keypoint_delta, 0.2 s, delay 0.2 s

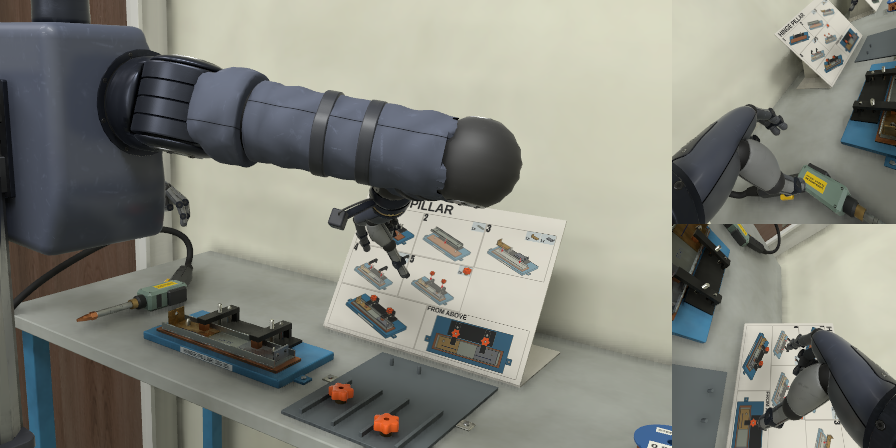R 91 338 1187, 32 89 31, -49 -13 86, 72, tips 15 -13 123, 16 106 124, 6 44 75, -10 40 66, -22 40 59. L -358 366 1490, 27 96 -10, -94 24 -23, 74, tips 15 -2 125, 23 -91 125, 7 -91 125, -10 -40 66, -22 -39 59. Base. Camera 535, 1 23 97, 100 -3 0

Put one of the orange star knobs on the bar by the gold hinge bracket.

R497510460492501456469533453t500501500i500500500m500500500r500500500l500500500 L500500500496501499504499501t500500500m500499500r500500499l500500500 B500500500
